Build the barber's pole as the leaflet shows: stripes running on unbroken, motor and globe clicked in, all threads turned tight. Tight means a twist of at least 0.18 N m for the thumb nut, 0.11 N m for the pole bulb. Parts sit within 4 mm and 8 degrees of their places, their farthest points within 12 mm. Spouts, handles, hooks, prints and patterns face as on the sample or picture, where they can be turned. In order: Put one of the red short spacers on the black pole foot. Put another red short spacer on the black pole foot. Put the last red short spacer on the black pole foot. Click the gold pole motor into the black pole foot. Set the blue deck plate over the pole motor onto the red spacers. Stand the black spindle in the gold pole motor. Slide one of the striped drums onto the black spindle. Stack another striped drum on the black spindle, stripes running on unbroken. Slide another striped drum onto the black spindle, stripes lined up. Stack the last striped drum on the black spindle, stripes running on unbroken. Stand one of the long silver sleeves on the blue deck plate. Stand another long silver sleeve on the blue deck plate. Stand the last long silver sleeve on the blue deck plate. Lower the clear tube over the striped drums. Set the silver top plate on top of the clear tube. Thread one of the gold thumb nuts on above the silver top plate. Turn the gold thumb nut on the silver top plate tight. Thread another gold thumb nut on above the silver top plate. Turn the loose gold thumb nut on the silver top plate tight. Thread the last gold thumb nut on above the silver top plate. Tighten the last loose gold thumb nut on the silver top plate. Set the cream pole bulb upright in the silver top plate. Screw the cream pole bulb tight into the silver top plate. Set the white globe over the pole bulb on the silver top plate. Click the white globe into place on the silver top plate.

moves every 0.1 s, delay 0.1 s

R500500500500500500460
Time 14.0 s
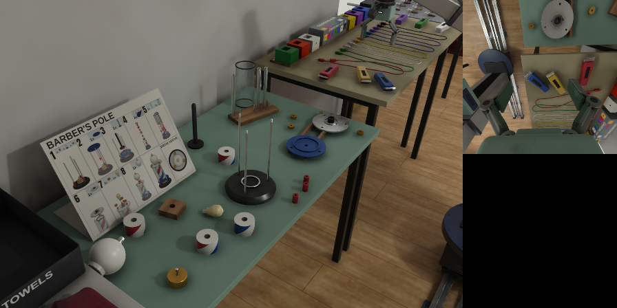C535 R635640636500600500420500560096e657594631

R501502500500500500460
R502506500499501501460
R504513501498502502460
R506522501496503503472
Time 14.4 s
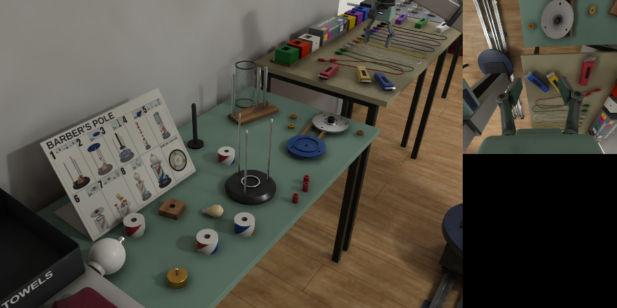C535 R635641636500600500420500561054e657594631

R509528502494504504500
R510532502493505505500
R509528501494504505500
R506522501496503504500
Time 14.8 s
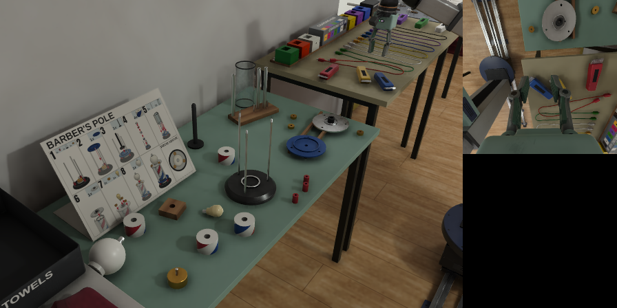C535 R638650637495600493423500564041e662602633

R504513500
R502507500
hold
hold
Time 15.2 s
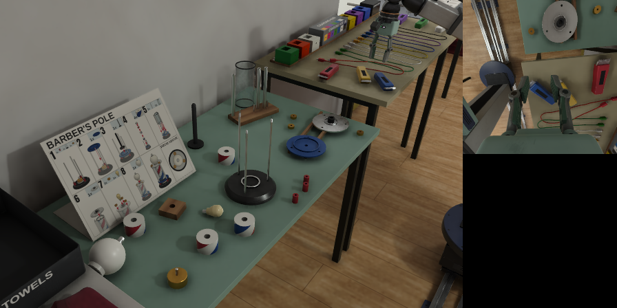C535 R639655637492599491424500565041e666607635

hold
R500499500
R500496500e499497500
R500491500e500491500
R500484500e499484501
R500477500e499477501
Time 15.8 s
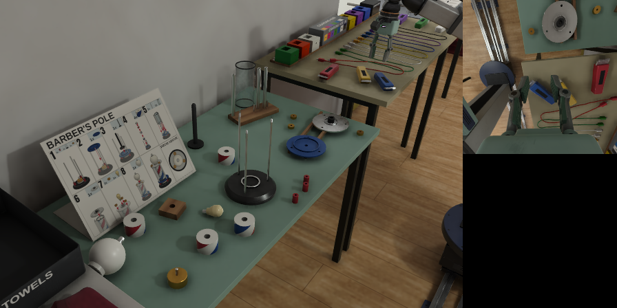C535 R639654637492599491424500565041e666606635

R500470500e499470501
R500465500e499465501
R500463500e499464501
R500466500e499466501
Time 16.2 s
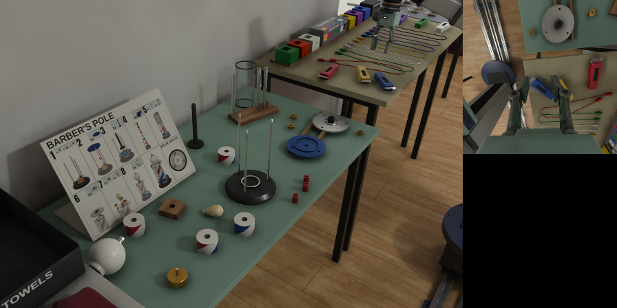C535 R639645637492599491424500565041e666597635

R500467500e499468501
R500469500e499469500
R500470500e499470500
R500470500e499470500
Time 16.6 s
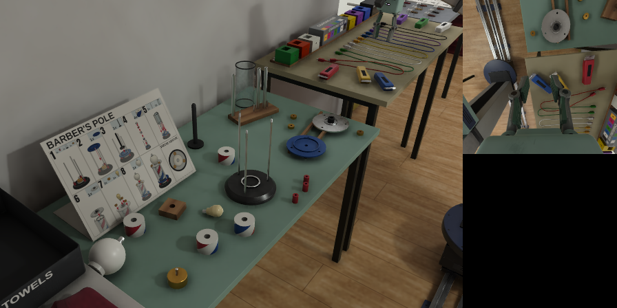C535 R639634637492599491424500565041e666586635

R500471500e499470500
R500470500e499470501
R500469500e499469501
R500469500e499469501
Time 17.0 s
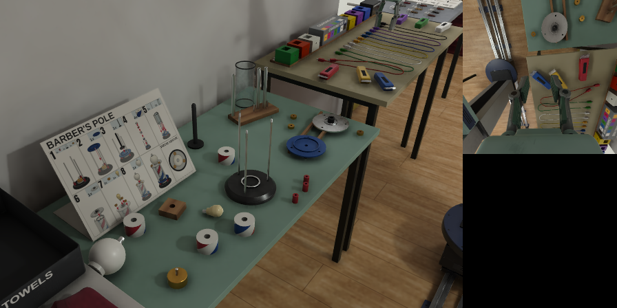C535 R639624637492599491424500565041e666577635

R500469500e499469500
R500471500e500471500
R500475500e500474500
R500481500e500480500
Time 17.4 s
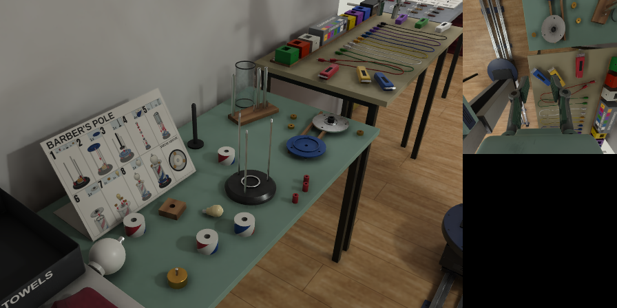C535 R639614637492599491424500565041e666567635

R500488500
hold
hold
hold
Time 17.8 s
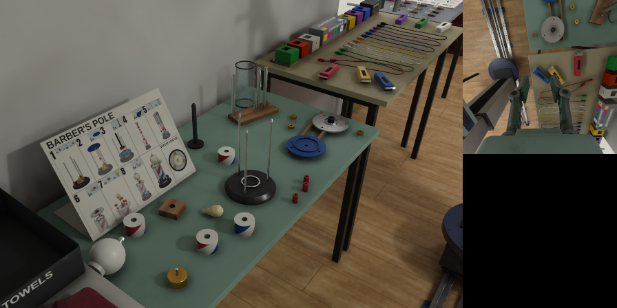C535 R639609637492599491424500565041e666561635

hold
B504500500
B511500500
B519500500
B527500500
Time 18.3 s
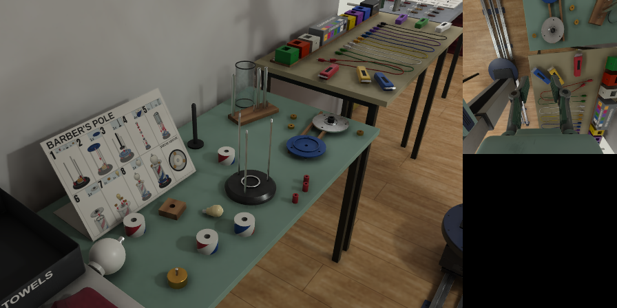C535 R638609636492599491424500565041e665561634

B534499500
B541499500
B547500500
B553500501
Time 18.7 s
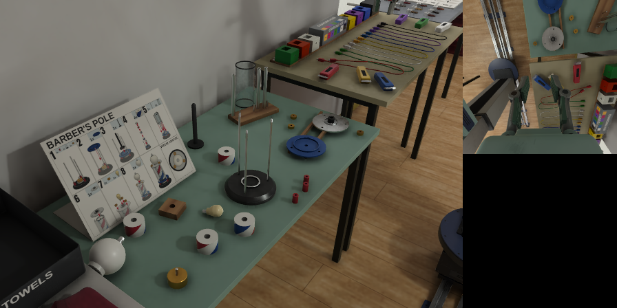C535 R630609626492599491424500565041e657561623

B558499501
B563499500
B567499500
B570499500
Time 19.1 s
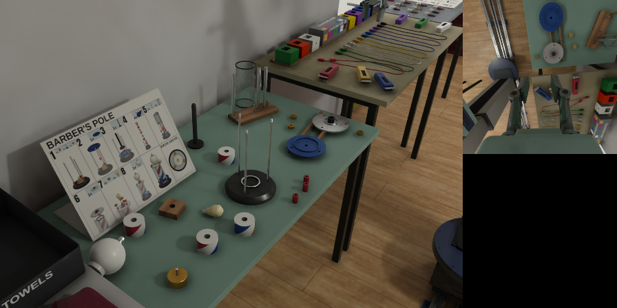C535 R616609607492599491424500565041e643561605

B573499501
B575499500
B576499500
B577498500
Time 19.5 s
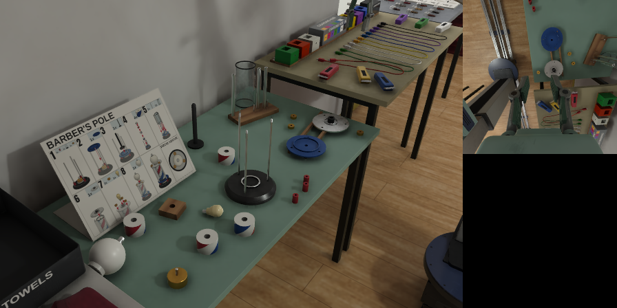C535 R598609583492599491424500565041e624561581

B576498501
B575499501
B573500501
B571499500
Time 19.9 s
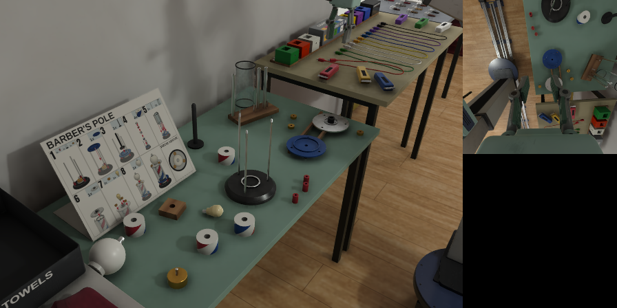C535 R578609558492599491424500565041e605561556

B567498500
B563499500
B558499500
B553499500
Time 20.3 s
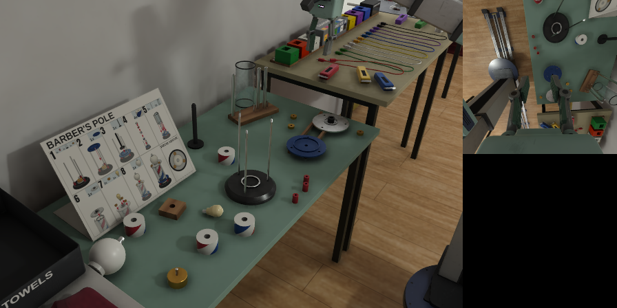C535 R561609536492599491424500565041e588561534

B547499501
B540499501
B534499500
B527500500
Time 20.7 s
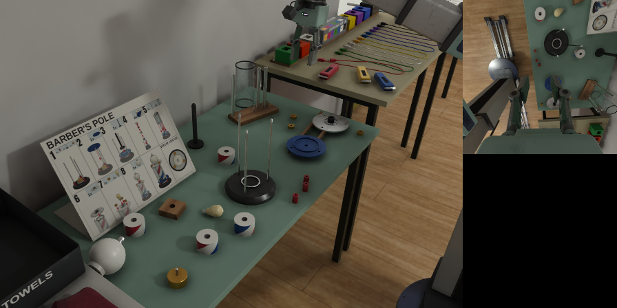C535 R549609520492599491424500565041e576561518

B519500500
B511500500
hold
hold
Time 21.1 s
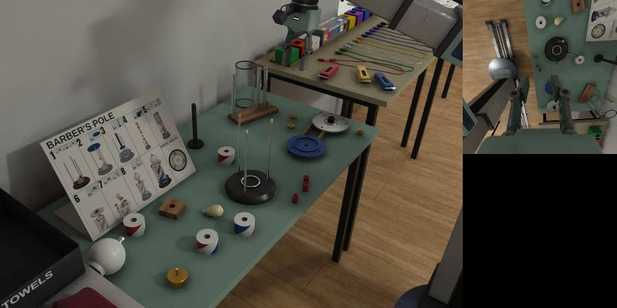C535 R544609513492599491424500565041e570561511

hold
hold
hold
R501506500
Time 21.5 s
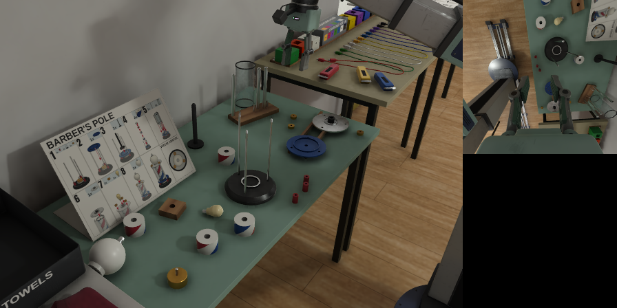C535 R544609513492599491424500565041e571561511

R503514501
R506528502498502502500
R509542502496503503500
R512556503494505505500
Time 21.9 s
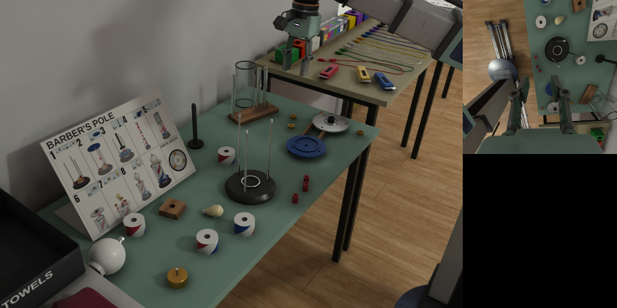C535 R545614514491599490425500566041e571564511

R514565503492506507500
R515570504492507508500
R515571504491507509500
R515571504492507509500
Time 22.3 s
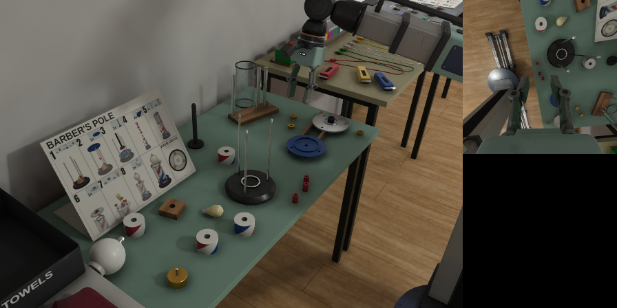C535 R549635515483597483429500570041e580582515

R515571504492507509500
R515571504492507509500
R515571504492507509500
R515571505492508509500
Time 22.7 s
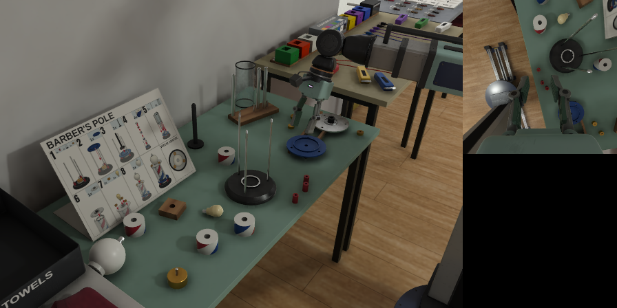C535 R554658516472593476435500576041e591604519

R515571504493508509500
R515571504493508509500
R513571503494507509500
R510567502495506507500
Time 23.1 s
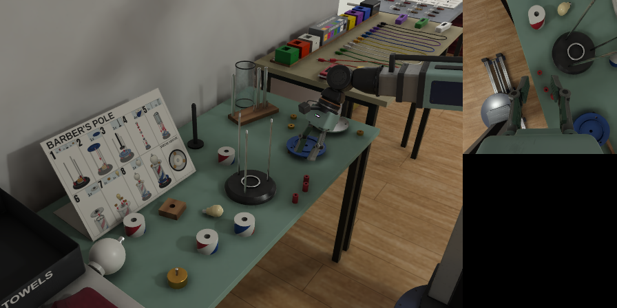C535 R558682517460587471442500581041e602625521

R507560500497504505500
R503546499498502503500
R500532498
R498517498
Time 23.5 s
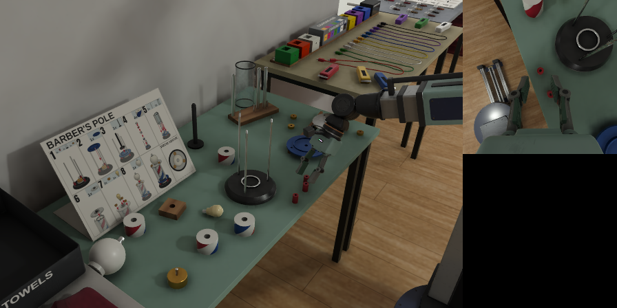C535 R560700517453583469445500584041e608644522

hold
hold
hold
hold
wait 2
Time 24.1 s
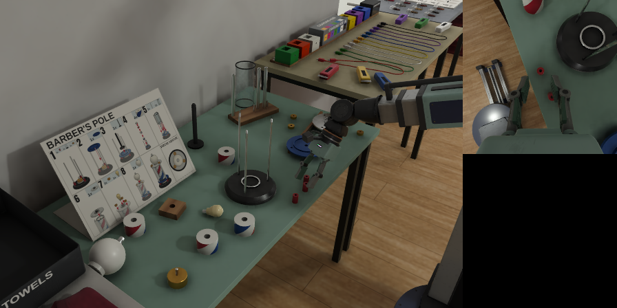C535 R560703516453583469445500584041e607648522

hold
R498504499
R496509498
R492517495
R488523493500501500500
R487524493
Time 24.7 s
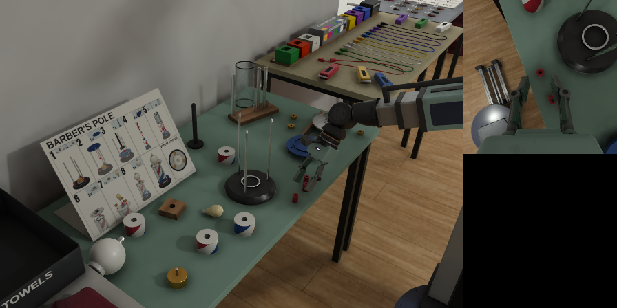C535 R558707516453583469445500584041e606650522

R488523493
R491517494
R493513495
R496508497
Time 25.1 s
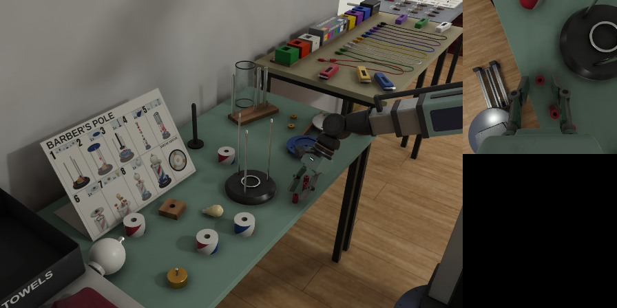C535 R555714513453583470446500584041e602656520

hold
hold
hold
R500500500500500500468
hold
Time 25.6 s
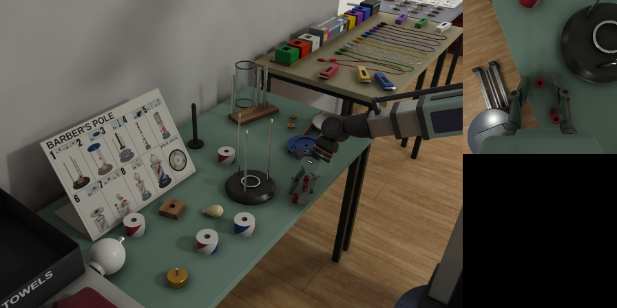C535 R554715513453583470446500584041e601658520

hold
hold
hold
hold
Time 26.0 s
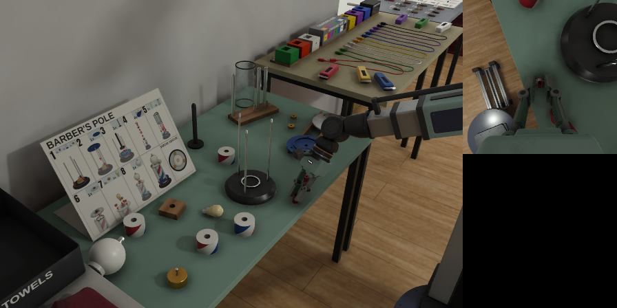C535 R554715513453583470446500584017e601658520

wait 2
R500499500
R500495500
R500488500
R500476500500502500500
R500463501500504500500
R500451502500511500500
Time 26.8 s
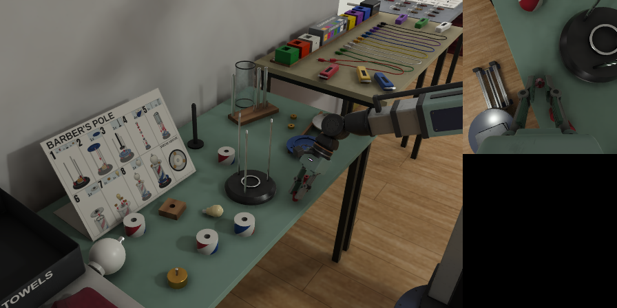C535 R554712513453583470446500584017e601655520

R500443504500517500500
R500439508500521500500
R500438513500523500500
R500440521500523501500
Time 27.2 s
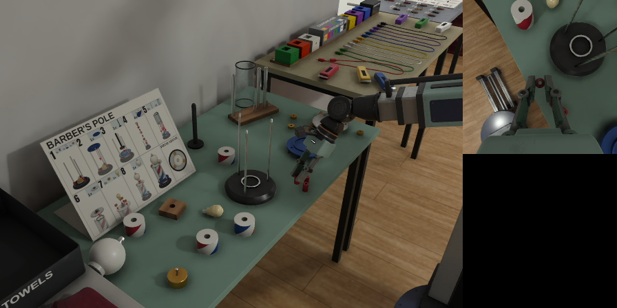C535 R554695514449583478460500591017e604641516

R500443528500524501500
R499448536500524501500
R497451540500524501500
R489451537500524500500
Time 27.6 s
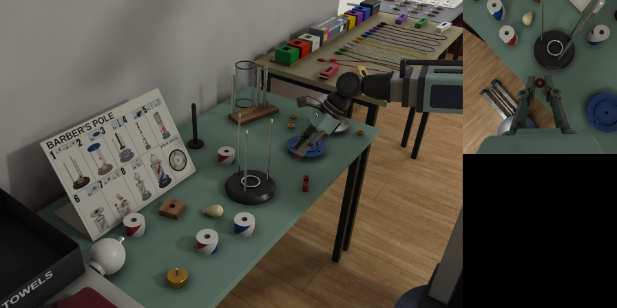C535 R554676522445583491484500599017e608625516

R481451530500524500500
R469451517500524500500
R462455506501523501500
R458461497501519501500
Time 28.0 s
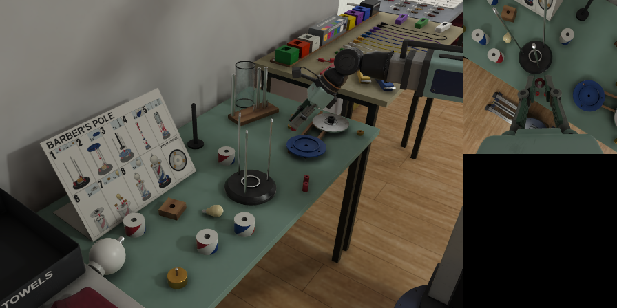C535 R550660532445583506511500599017e603612518

R460470493500514501500
R469484493
R480496495
R490503497
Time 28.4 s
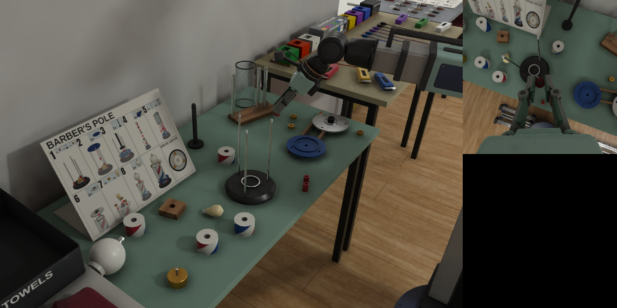C535 R537649531446583516529500596017e590604513

hold
hold
hold
hold
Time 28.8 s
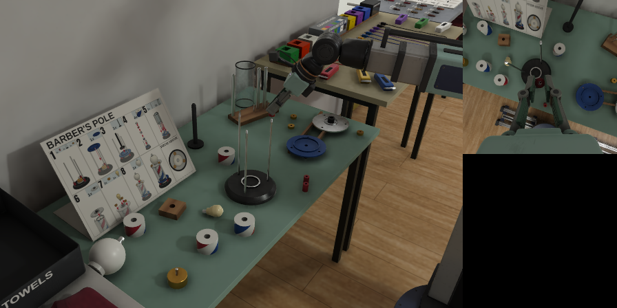C535 R534650531446583516529500596017e588604512

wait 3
R500502500
R500504501
R500506501
R500506501
R500506500
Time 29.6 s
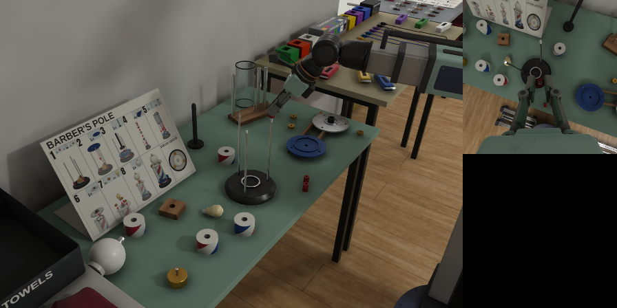C535 R534651531446583516529500596017e588605513

R500506500
R500507500
R500507500
R500506500
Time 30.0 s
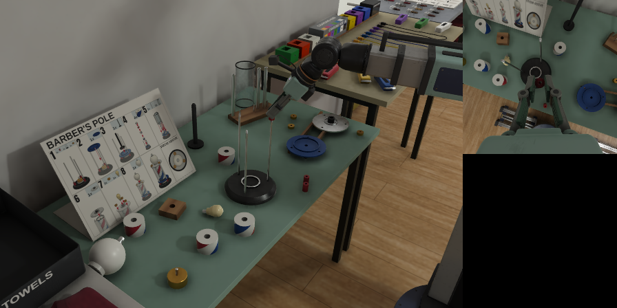C535 R534653531446583516529500596017e588607513

R500506500
R500505500
R500504500
R500504500
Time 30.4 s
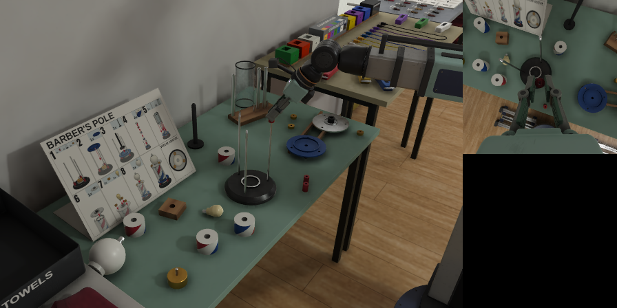C535 R534655531446583516529500596017e588608513

R500503500
hold
R500501500
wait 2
R500505500
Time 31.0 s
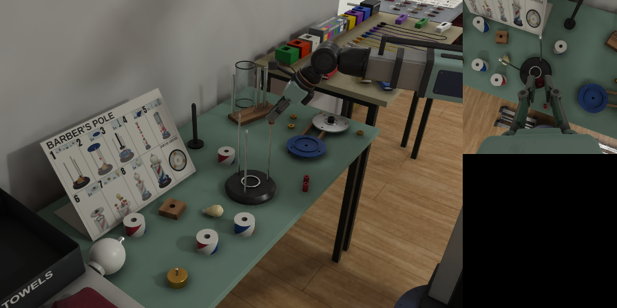C535 R534656531446583516529500596017e588609513

R500512500
R500524500
R500536500
R500546500
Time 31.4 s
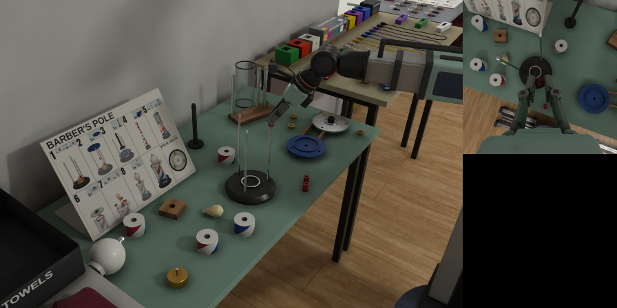C535 R534659531446583516529500596017e588612513

R500551500
R500554500
R500555500
R500556500
